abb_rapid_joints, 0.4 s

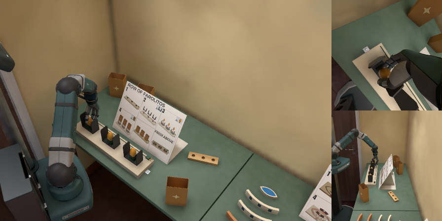R joints -60 48 88 45 25, 301 468 89, -50 -35 -80, 65 45 -61, 38, tips 16 22 124, 24 75 126, 6 74 125. Torso joints 688. Base. Camera 42 -846 1451, 35 61 -70, 88 -48 2
MoveAbsJ [-59.7,47.7,88.1,44.5,24.8], vmax, fine, tool0;
g_MoveTo 37.9;
Set_thumb [15.6,22.0,124.4];
Set_index [24.4,75.4,125.7];
Set_middle [6.2,74.4,125.1];
Set_torso [687.7];
Set_base [0.0,0.0,0.0];

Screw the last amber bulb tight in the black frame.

MoveAbsJ [-60.7,48.7,86.0,45.6,8.4], vmax, fine, tool0;
g_MoveTo 19.7;
Set_thumb [15.1,27.1,124.4];
Set_index [23.9,70.3,125.8];
Set_middle [6.2,73.3,124.9];
